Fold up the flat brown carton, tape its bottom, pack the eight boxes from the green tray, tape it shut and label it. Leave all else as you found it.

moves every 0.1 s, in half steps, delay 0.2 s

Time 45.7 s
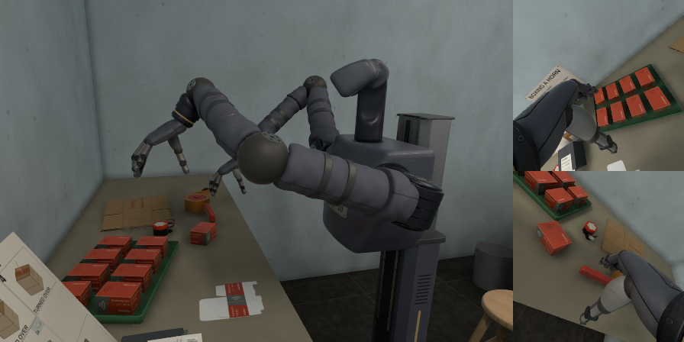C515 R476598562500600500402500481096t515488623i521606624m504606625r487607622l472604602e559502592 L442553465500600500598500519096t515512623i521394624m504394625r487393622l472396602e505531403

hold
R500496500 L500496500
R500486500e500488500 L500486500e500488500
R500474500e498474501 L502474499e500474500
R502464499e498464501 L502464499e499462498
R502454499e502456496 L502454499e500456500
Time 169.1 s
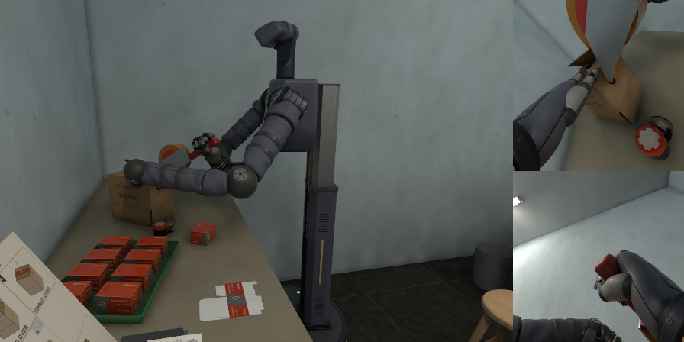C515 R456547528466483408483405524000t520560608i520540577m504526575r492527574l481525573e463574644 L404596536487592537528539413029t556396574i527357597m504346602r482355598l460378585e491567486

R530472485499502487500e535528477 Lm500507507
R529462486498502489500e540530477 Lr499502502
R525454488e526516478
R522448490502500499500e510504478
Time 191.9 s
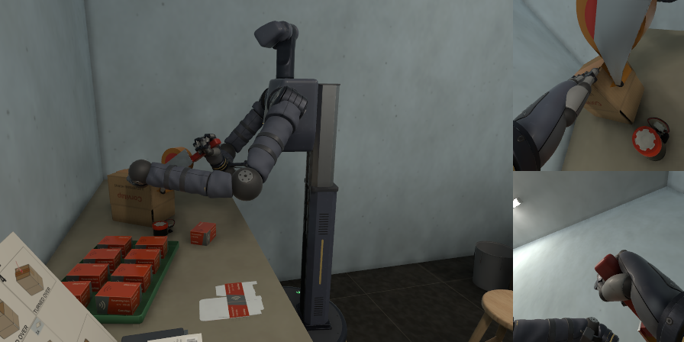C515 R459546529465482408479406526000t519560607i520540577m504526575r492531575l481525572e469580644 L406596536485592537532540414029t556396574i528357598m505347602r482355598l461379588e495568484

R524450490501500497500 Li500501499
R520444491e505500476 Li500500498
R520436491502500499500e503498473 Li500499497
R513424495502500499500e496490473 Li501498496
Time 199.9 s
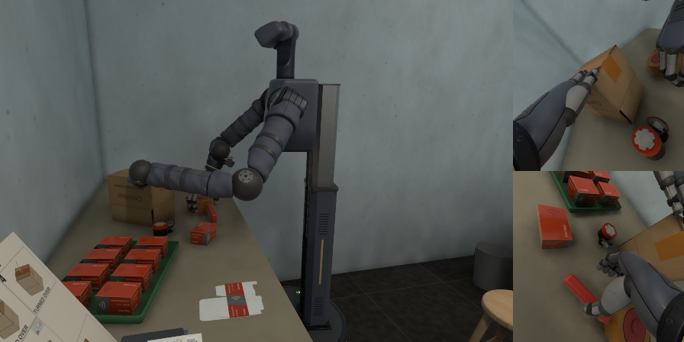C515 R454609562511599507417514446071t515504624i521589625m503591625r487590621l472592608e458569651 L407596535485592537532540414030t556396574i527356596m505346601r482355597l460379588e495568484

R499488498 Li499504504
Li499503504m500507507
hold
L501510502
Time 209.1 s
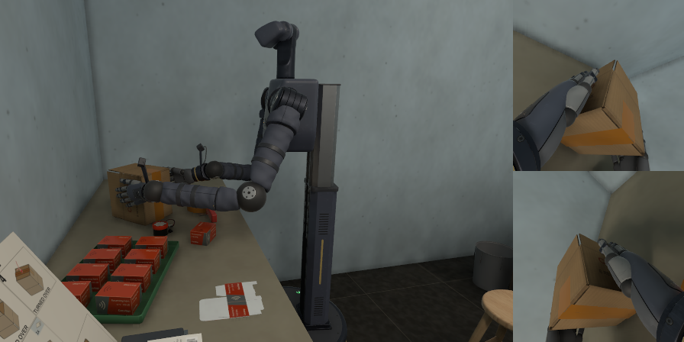C515 R405591579419512442450537578029t556604574i527643597m504653603r483644598l460623585e506597645 L396591561504511599593464500029t556396574i527356597m504348603r483356598l460377585e496580498

R461478520463492429500e403464501 L458480520460504428500
R464482518467492436500e415462494 L461482520464504435500
R472488512474494448500e434466494 L471486517472504452500
R477492509479496457500e442466504 L479490515477504460500
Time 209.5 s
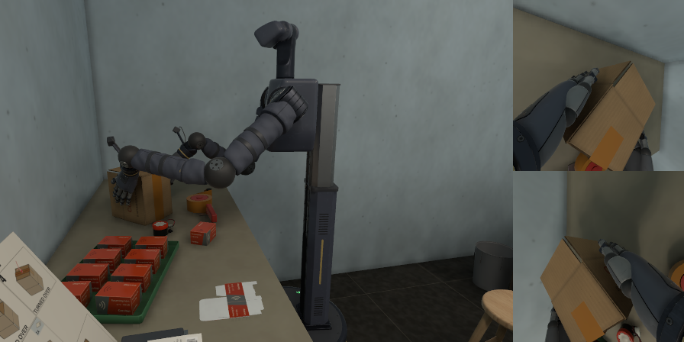C515 R397586584436534431481580557030t555604574i527644597m504653602r483645598l460623585e483589645 L387586565522534592558420516029t556396574i526356597m504347602r483355597l460377585e466556504

R479492508481496463500e447466508 L480490514479504464500
R485494506488496475500e465476504 L488492512485504474500
R494498506496498489500
R500500500499500498500 L500500500
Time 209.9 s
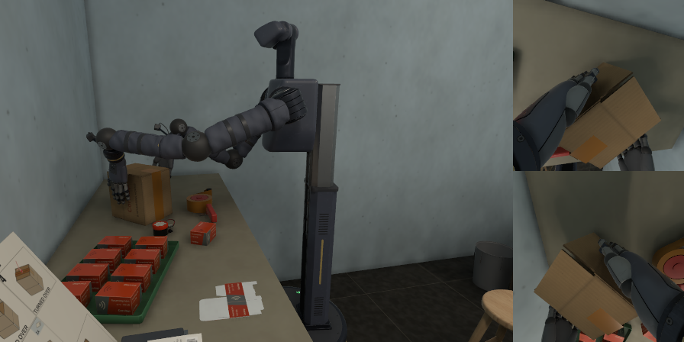C515 R392584585450540423506590543030t555604574i527644597m504653602r483645598l460623585e473583646 L382584568536540585532410529029t556396574i526356597m504347602r483355597l460377585e453541520

hold
hold
R507500489 L511502496
R515500475e501502495 L523502489
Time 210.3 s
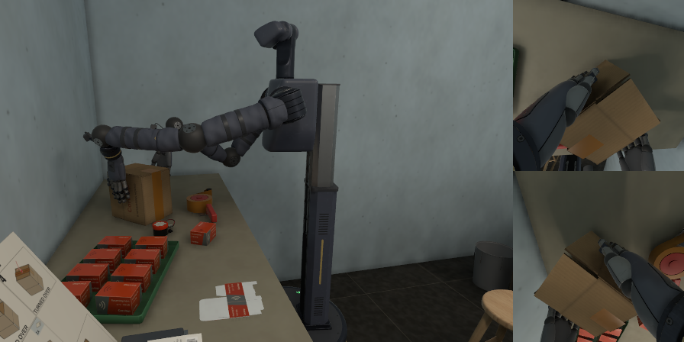C515 R392584585451540422508590542030t555604574i527644597m504653602r483645598l460623585e473583645 L382584568537540584530410530029t556396574i526356597m504347602r483355597l460377585e452541521

R515500466500502500500e495496499 L527500491
R502498468e488490500 L522498506
R492500475e485488497 L513498518
R487502482e483488498 L509500523
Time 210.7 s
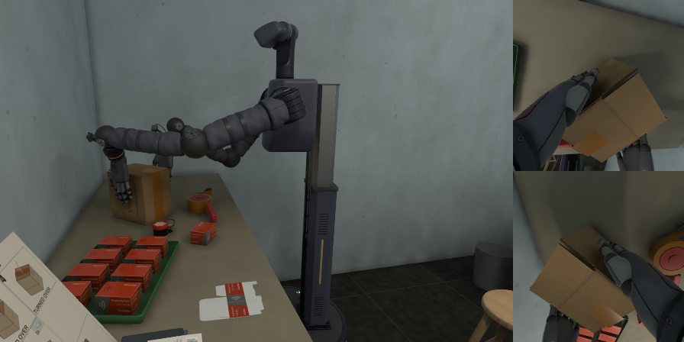C515 R394585581451541423509590542030t555604574i527644597m504653602r483645598l460623585e472583645 L386585566537541584530410531029t556396574i526356597m504347602r483355597l460377585e455545515

R491500489e488490500 L507500517
R496498493m500499501 Li500503503r500501502
R507486489506498518500l500501499 L512490500511502515500
R521468485518498538500 L525472495523502535500i500502502m500502503r499502502
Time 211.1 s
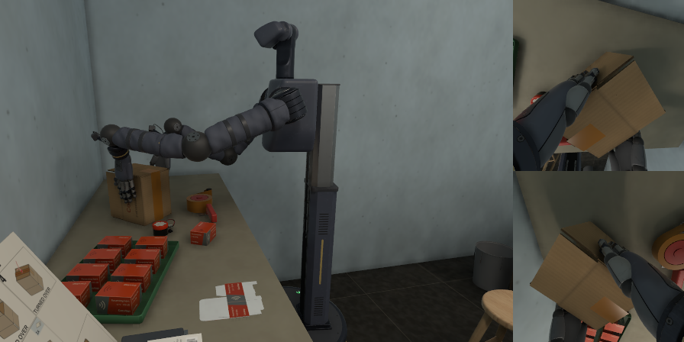C515 R392585577451542424509590543031t555604574i527645596m504655600r482646596l460623585e469580644 L388584570536542583531410531031t556396574i526355596m504345600r483354596l460377585e456546514

R531462482523500551500i500498502m500497503 L536464490530500547500i501500500r499502502l499501500
R538474478527500558500m500496504l500500499e521518520 L541474487534500554500i501501501m500502503r499502502
R538494478529498562500r500497503e524520525 L542494489536502558500
R533512481528498564500i501498502e528522528 L539514491537502559500m500503503l500501501
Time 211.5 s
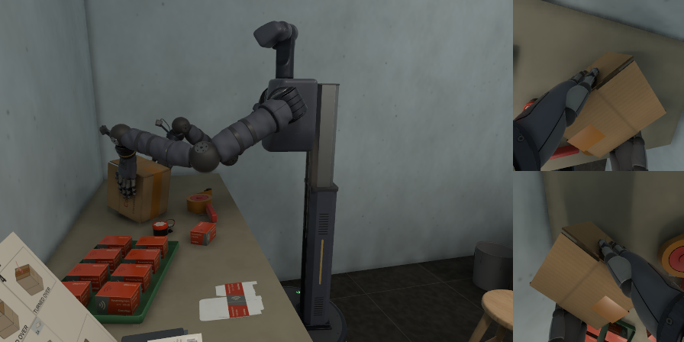C515 R396580575442539428490583554031t555604574i527645595m504655599r482647596l460624584e471581646 L392580568527539588551417521030t556396574i527355596m504345601r482354596l460377585e466554501

R531528482527498563500i501497503m501497504r500497503l500500499e532522527 L535530493536502558500i500502502m500505505r500502503l500499500
R531542482526496561500r500497504e550530515 L534544494536502558500m500504504
R528552484526496557500m501496505e558534508 L530554496533502553500m500503503l501500501
R521554485521496548500i500497503e569536495 L522560499527502542500i500503502r499502502
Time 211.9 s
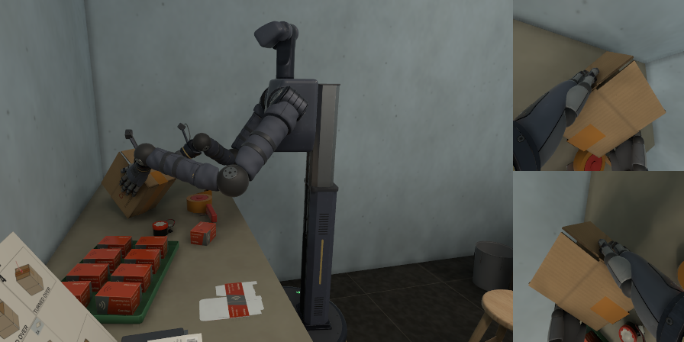C515 R403583572426524437454551573031t555604574i527644595m504655600r482646596l460622586e479587652 L399582564512523597586450502030t556396574i527356595m504345601r482354596l460376584e493573491

R512550488515496542500m500496505r500497503e602542468 L515558503523502535500i500503503m500504504l500501501
R510542494512498532500i500497504m500496505e629542448 L510550501519500528500r499502503l500503503
R516524504503500517500i500498503l500502497e612526450 L504528495514498513500i500501501r500503504l500502502
R514506515495504507500e583512463 L495508487510496501500i500501502m500504505r500503503l500500499
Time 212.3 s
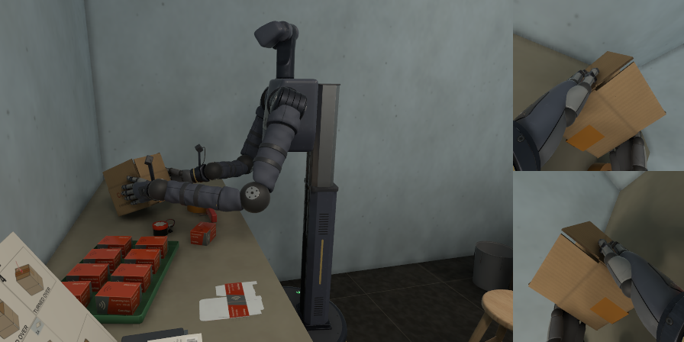C515 R407594571421508440442520579030t555604574i527643596m504654601r482645597l460622587e500596646 L403594563505509599598480497030t556396574i527356596m504346601r482354596l460377585e504586502

R508498518494506506500e568506465 L487498482508494498500i500501501m501504504r500504504
R512504528493506495500i500502498m500501498r500502498l499502497e562504475 L482502473501494490500i500499500m500499499r500499498
R527506542483504475500m500503497e549504513 L482504457488500472500m500497497
R535504544480500465500m500503497e528506537 L486504453482502464500r500497497
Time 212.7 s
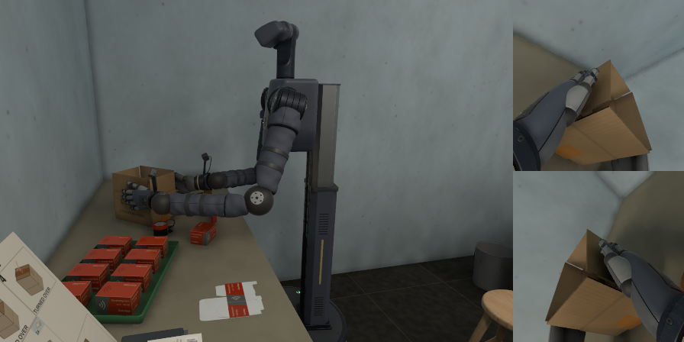C515 R409595574419503442443518580027t555604574i527641599m504650606r482643600l461622587e516598639 L401596559501503600598481499027t556396574i527358598m505351606r482358601l460378585e504586503

R521502525488498479500m500501498e511504526 L494502471488500479500m500498498
Rm500502498 L499500494496500493500
Rm500502497 L500500500
hold
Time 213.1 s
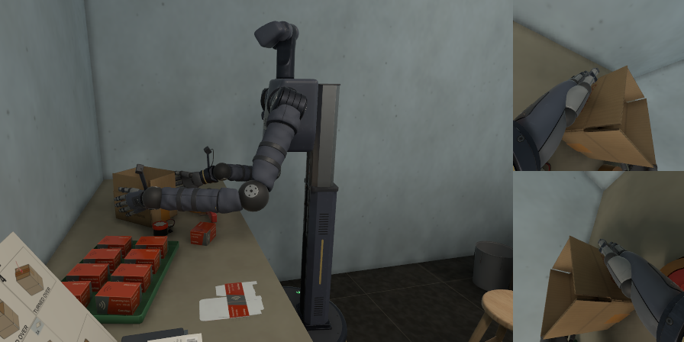C515 R414596581420511442448536578029t555604574i527643597m504652604r482645598l460621587e520599644 L399597552503511599593464502029t556396574i527356597m504347602r482355597l460377585e500580495

R497482502496500493500e484500505 L497482502497502495500
R488436512484498477500m500501498e440498516 L487434505490504476500
R480396517476496463500m500502497e402490515 L476396507483504459500
R477384516472492456500e386480499 L472386507480504454500
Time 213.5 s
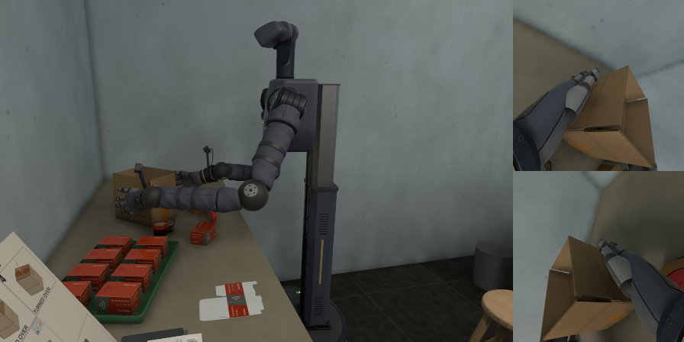C515 R414593581420513441450541577029t555604574i527643597m504652605r482645598l460621587e515599646 L398593552504513599591460501029t556396574i527356597m504347602r482355598l460377585e497575491

R477384516472492456500e367464494 L475386508482504453500
R478384513473492458500e352446496 L477384509482506453500
R473394497476492463500e361432484 L486394524483506459500
R462422459485494474500e381426475 L511424558488504472500
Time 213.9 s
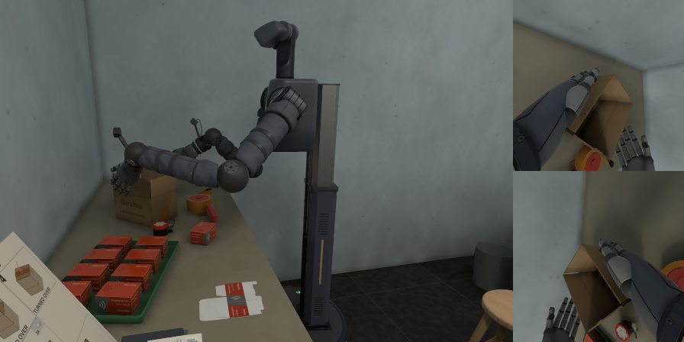C515 R410572584427522435462566565028t555604574i527643597m504651606r482645598l460621587e495594645 L394572554512522597575434505029t556396574i527356597m504347602r482355598l460377585e483560486

R454460430492498486500e406428481 L532464579495502487500
R459504426e436446501 L539508575
R473540446e471478510 L529540553500500500500
R491564484503498498500e507510519 L508562518498500501500
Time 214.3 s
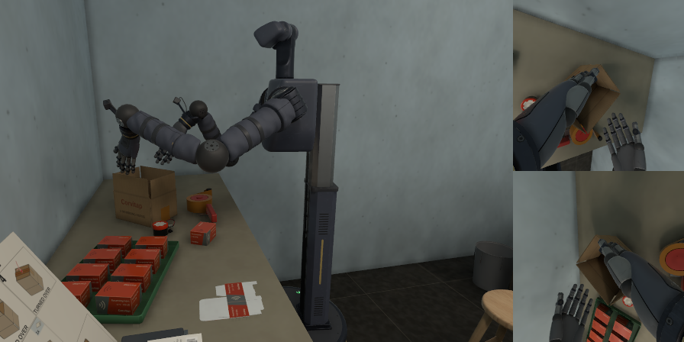C515 R401556574435527429475581554028t555604574i527643597m504651606r482645598l460621587e466577642 L396556567520527594559420510029t556396574i527356597m504347602r482355598l460377585e471550491

R507564519507498496500e522524529 L491562484495500503500
R520544542510500494500e518520536 L481542463489500504500
R523522542510500494500 L479522457487500505500
R513510527507500496500 L486508471
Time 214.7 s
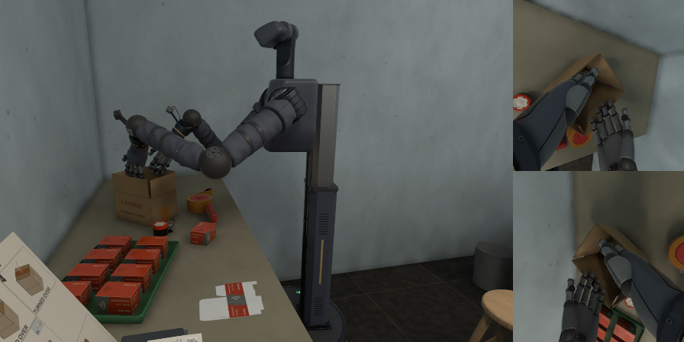C515 R400568573436531430477579557028t555604574i527643597m504651606r483643599l460622587e468580647 L398568568520530593560421513029t556396574i527356597m505348604r482355598l460377585e473554491

R503494510 L495492487m499497497r501499498l500499500
R500470500m500503497r499506493l500503497 L498466497m499497496r501499498
R499448498500500500500m500503496r499507492 L500446500r501498497
R498438497m500503496e472472479 L501438502501500502500m500497496r500496496
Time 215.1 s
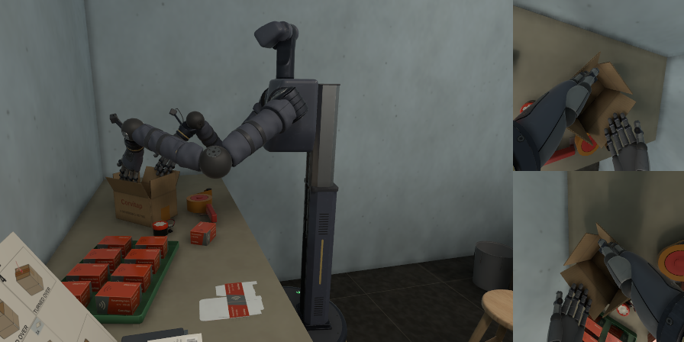C515 R402569577436535431478578559028t555604574i527643597m504651606r483640603l460622587e469580649 L396569565520534592561422515029t556396574i527356597m504348604r482358601l460377585e473553491

R499448503506490503500r500505494e469470502 L499434491494506506500r500496496l500499499
R502474524523466512500m500500499l500499501e470472559 L490426459475520521500m501499499r499498498
R506496543536446518500m500499501r501499501l500499501e476474597 L496436433457530534500m501501502
R508502549542438517500r500497503l500499501 L528468426451534538500r500501501
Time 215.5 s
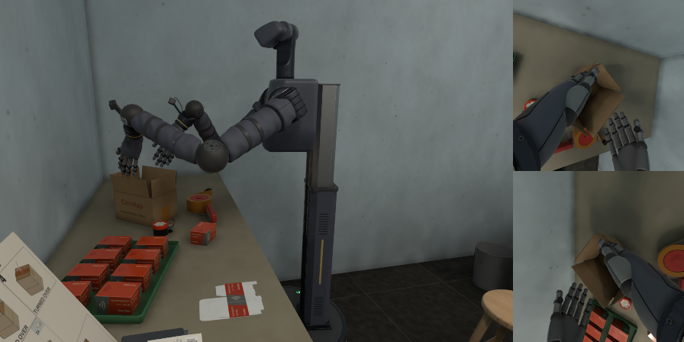C515 R402558576438535430475577560030t555604574i527643597m504654601r482647595l460624584e463575647 L396557564521536591563424516030t556396574i527356597m504345600r483354597l460376585e470548490

R509500548550440515500 L563500426452536537500
R514500543555446512500 L579516426457534537500m500500499
R514500540562452508500 L582524426458532536500m500499498
R512502544568460502500e464432533 L582526431457532534500m500500499
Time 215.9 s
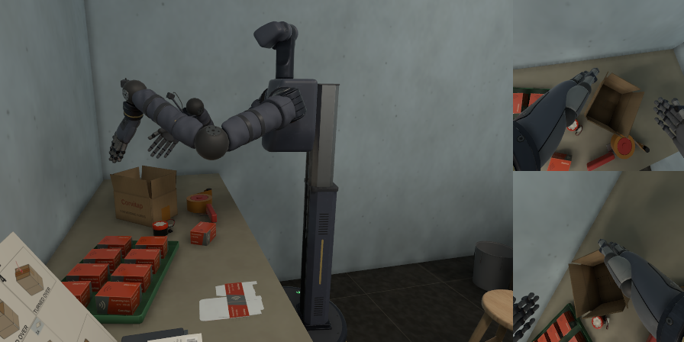C515 R405558587468557424437547562029t555604574i527643597m504653602r482645597l460623585e457565670 L404551545526574563587454518030t556396574i527356597m505346602r483355597l460376584e478538478

R514502547571472498500e458418520 L583528435458532531500m500501501
R517504548573484494500e451396512 L581528436458532531500
R519504544571496491500e447360505 L578526438462530529500
R515504542561508490500e455336498 L569524443467524526500
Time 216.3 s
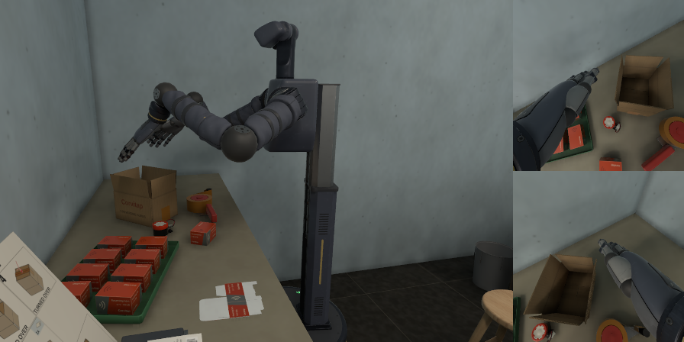C515 R409560598485589456420515558029t555604574i527643597m504653602r482645597l460623585e448547675 L421558529514594530598484506030t556396574i527356597m505346601r483355597l460376584e501534464

R512504540551516489500e469336483 L561522450472522523500
R510504536542518489500e484366468 L549518462476518519500
R504500523524510493500e494430478 L527510482487510510500
Re499478491 L507502496
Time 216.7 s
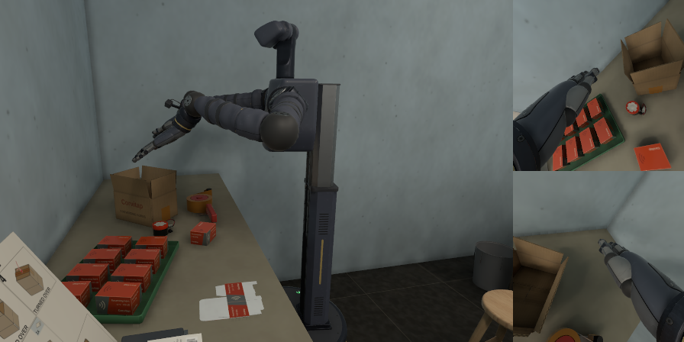C515 R412562609491600499425494566029t555604574i527643597m504653602r482645597l460623585e441514672 L435563515497600504599503489029t556396574i527356597m505347602r483355597l460376584e524522457

hold
hold
hold
hold
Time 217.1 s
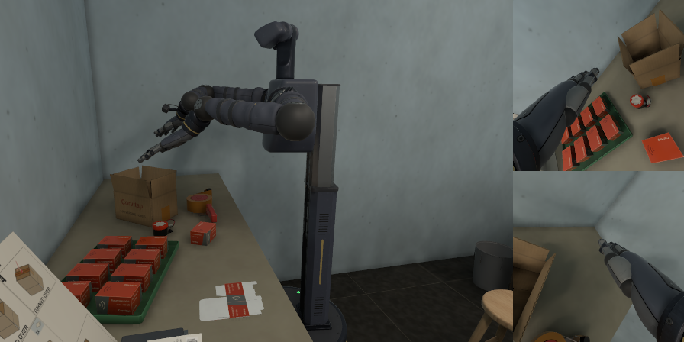C515 R413562611494600506427491567029t555604574i527643597m504653602r482645597l460623585e441511671 L437564514495600501599505486029t556396574i527356597m505347602r483355597l460376584e525520457

R503500498 L503500501
hold
hold
R501500502
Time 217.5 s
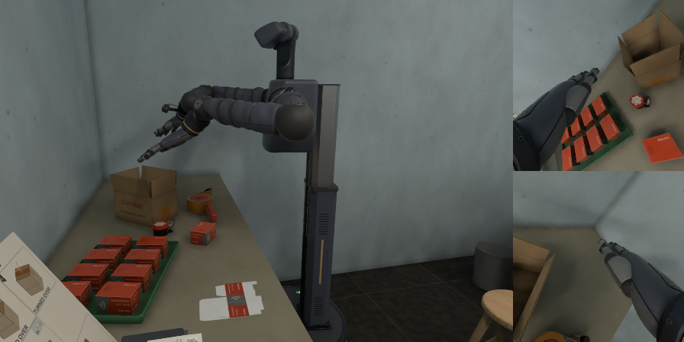C515 R413562611494600506426491567029t555604574i527643597m504653602r482645597l460623585e441511671 L438564514495600501599505486029t556396574i527356597m505347602r483355597l460376584e525520457

Rt506496502i499498502
Rt521476515i498488512m500492508r501497504
Rt519447534i496477520m500480516r502490510l502496505
Rt492421544i496470521m499466519r504477519l505493508
Rt446411535m499468514r504469519l509488512
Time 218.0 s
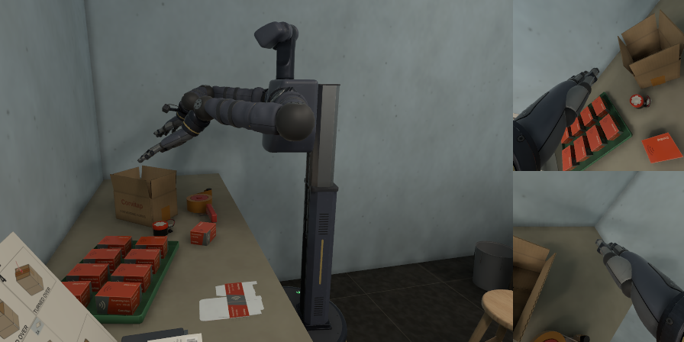C515 R413562611494600506426491567037t570590583i525636605m504648608r483643599l460623585e441511671 L438564514495600501599505486029t556396574i527356597m505347602r483355597l460376584e525520457

Rt443437516i498485507m500479507l509486512
Rt465467501m500487502r502486506l506490508
Rt490486497r501494502
Rt494494498l501498502
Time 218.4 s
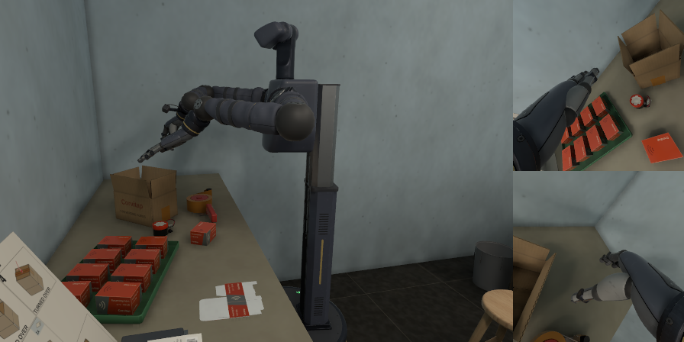C515 R413562611494600506426491567096t524496626i521608623m504612625r487611620l470608599e441511671 L437564514495600501599505486029t556396574i527356597m505347602r483355597l460376584e525520457

hold
hold
B499500503
B498500508
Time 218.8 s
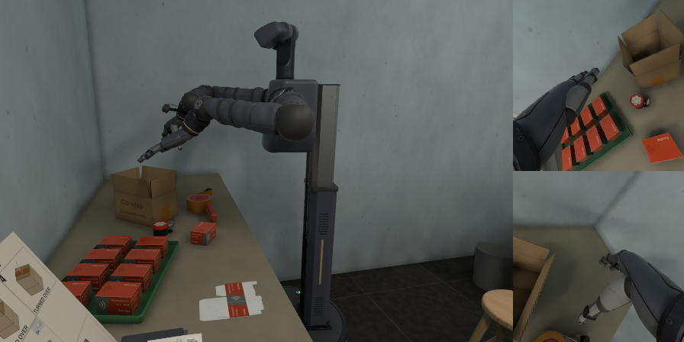C515 R413562611494600506426491567096t517487623i521606624m504606625r488607622l471604602e441511671 L437564514495600501599505486029t556396574i527356597m505347602r483355597l460376584e525520457

B496500514
B493500521
L503498498 B491500528
R503498498 B490500535
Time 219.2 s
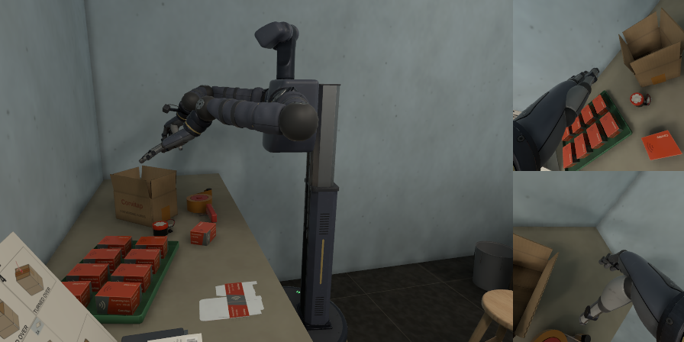C515 R414562608494600506425491565096t516488623i521606624m504606625r488607622l472604602e441511668 L440564512495600501599505488029t556396574i527356597m505347602r483355597l460376584e532520457

B489500540
R499500498 B487499546
R499500498 B485499551
L503500501 B483499556
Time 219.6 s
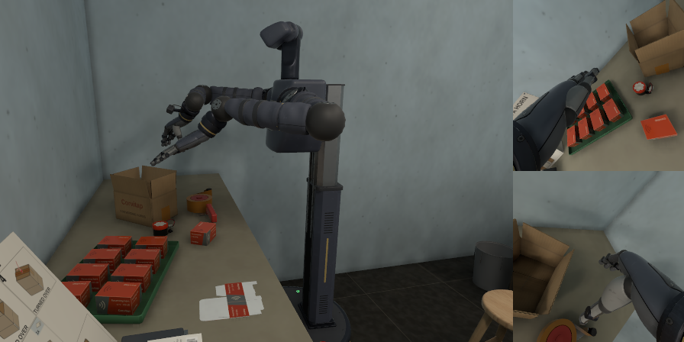C515 R418562595493600505419491558096t516488623i521606624m504606625r488607622l472604602e438511656 L454564502495600500600505498029t556396574i527356597m505347602r483355597l460376584e552520457

L504500500 B481499561
B480499567
B479498572
B478498576
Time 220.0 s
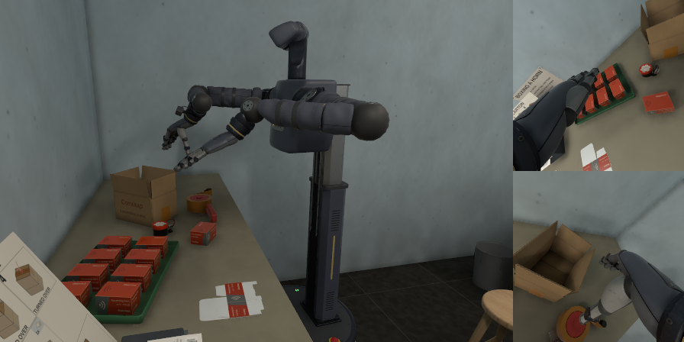C515 R427562576492600504411491544096t515488623i521606624m504606625r488607622l472604602e438511639 L478564490495600500599505514029t556396574i527356597m505347602r483355597l460376584e583520462

R502500499 B476498579
L503498501 B475498581
B475497584
B474497587
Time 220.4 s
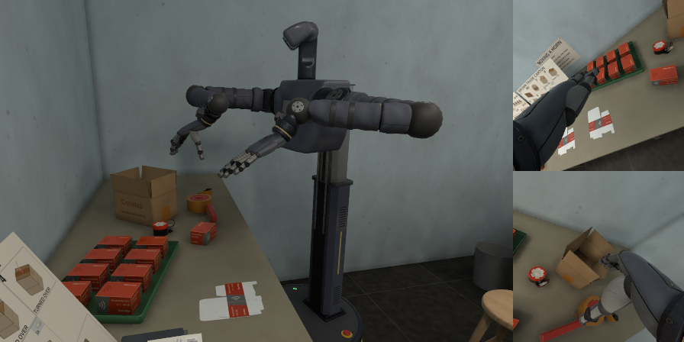C515 R444562553492600502403491524096t515488623i521606624m504606625r488607622l472604602e441511617 L512564481495600499594505535029t556396574i527356597m505347602r483355597l460376584e622520476

B473497587
B473497587
B473497587
B473497587
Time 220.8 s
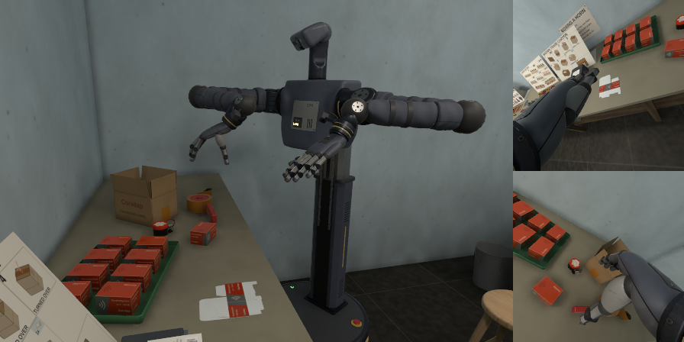C515 R470562532491600500400491499096t515488623i521606624m504606625r488607622l472604602e451512592 L554564479495600497582505557029t556396574i527356597m505347602r483355597l460376584e662520502

B473497586
B473496585
B473497584
B473497581
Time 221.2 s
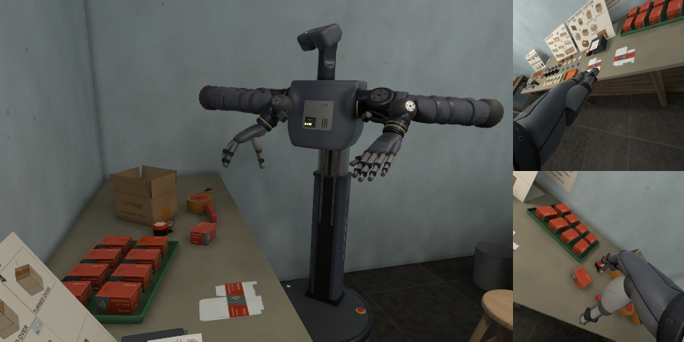C515 R501562517491600498404491472096t515488623i521606624m504606625r488607622l472604602e467511570 L596564488496600496564505577029t556396574i527356597m505347602r483355597l460376584e694520539

B474497579
B475497577
B476497573
B477497571
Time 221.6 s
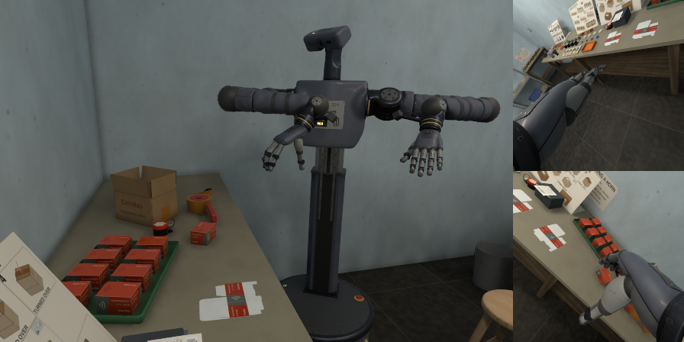C515 R534562512492600496414491449096t515488623i521606624m504606625r488607622l472604602e487511554 L634564508497600495542505591029t556396574i527356597m505347602r483355597l460376584e715520581

B478497568
B479497564
L497500499 B480497559
R497500499 B481498555
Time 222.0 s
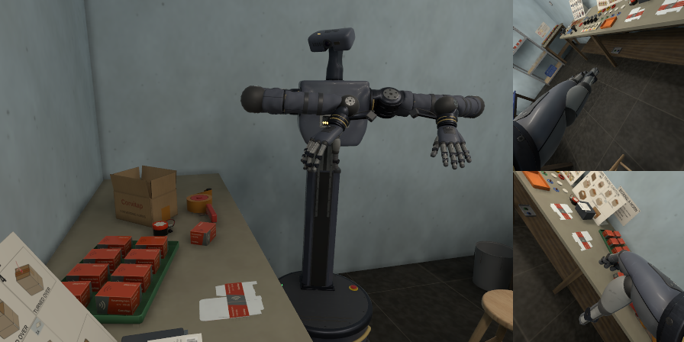C515 R560562513493600494426491433096t515488623i521606624m504606625r488607622l472604602e503511547 L659564529498600495523505597029t556396574i527356597m505347602r483355597l460376584e723520611

B483498551
B485498548
R497500499 B487498544
B488498539
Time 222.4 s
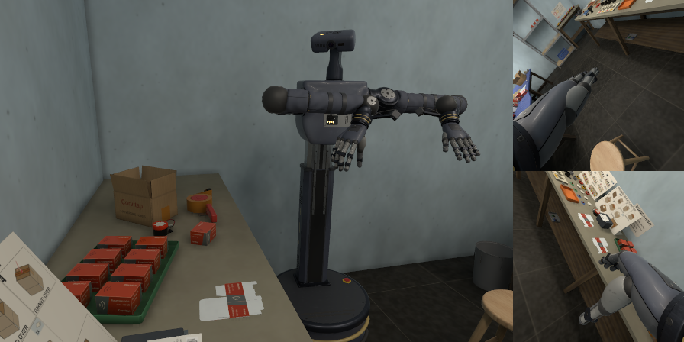C515 R584562520495600493441491420096t515488623i521606624m504606625r488607622l472604602e524511541 L678564555499600495504505600029t556396574i527356597m505347602r483355597l460376584e726520651

B489498534
B491498528
L497500499 B494498521
L498500497 B496498516
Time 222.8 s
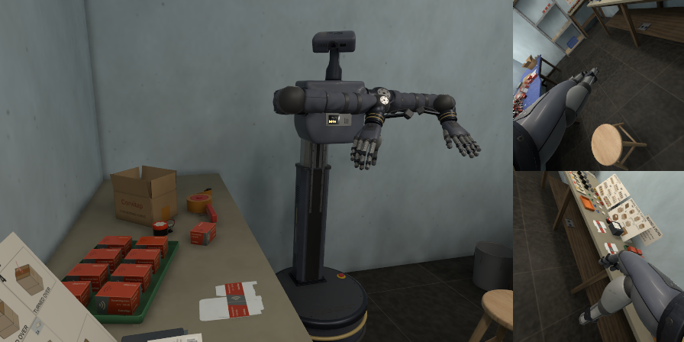C515 R598562526495600492450491414096t515488623i521606624m504606625r488607622l472604602e535511540 L688564571500600495492505600029t556396574i527356597m505347602r483355597l460376584e724520671

R498502497 L497500495 B497498512
hold
B503498499
L500500500 B510498491
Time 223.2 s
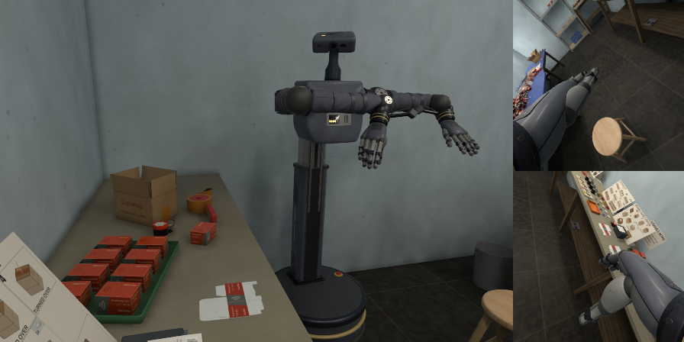C515 R603562528496600492454491412096t515488623i521606624m504606625r488607622l472604602e538511540 L690564577500600495488505599029t556396574i527356597m505347602r483355597l460376584e723520676

B519498485
R498504492 B527498480
B535498475
R500502496 L500502496 B542498467
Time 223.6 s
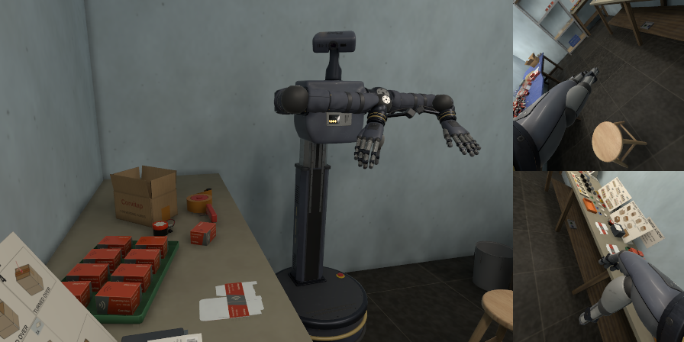C515 R596561522495600492448491415096t515488623i521606624m504606625r488607622l472604602e531511537 L686563566500600494495506600029t556396574i527356597m505347602r483355597l460376584e726520659

L498500497 B548498460
B554498452
R495502496 B559497445
B563497439
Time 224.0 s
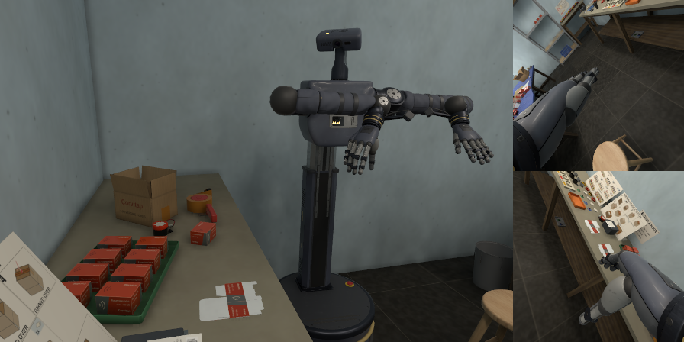C515 R585561505494600493439491421096t515488623i521606624m504606625r488607622l472604602e523511528 L679564538499600495506505600029t556396574i527356597m505347602r483355597l460376584e729520629

R496502498500502500500 B565497436
B567496432
B568496430
L496498500 B568496431
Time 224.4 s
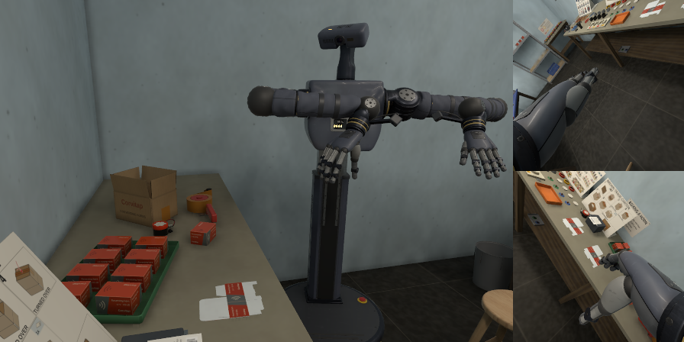C515 R556562478493600495422491438096t515488623i521606624m504606625r488607622l472604602e498512513 L656564488498600495528505596029t556396574i527356597m505347602r483355597l460376584e723521558

B567497432
B565497433
B562497435
B558497438
